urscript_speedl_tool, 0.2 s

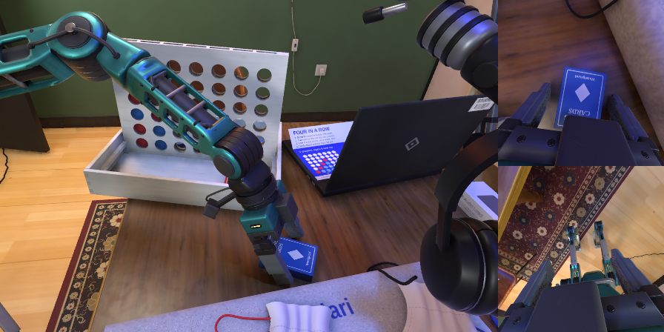R -417 248 111, 0 100 0, -58 0 -81, 94. L 97 434 354, 48 87 -15, -30 0 -95, 94. Camera 454, 4 58 81, 100 -6 0

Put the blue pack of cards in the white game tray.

speedl(in_tool([0.000, 0.000, 0.000, 0.00, 0.00, 0.00]), a=5) # right
rq_move(0) # right
speedl(in_tool([0.000, 0.000, 0.000, 0.00, 0.00, 0.00]), a=5) # left
rq_move(105) # left
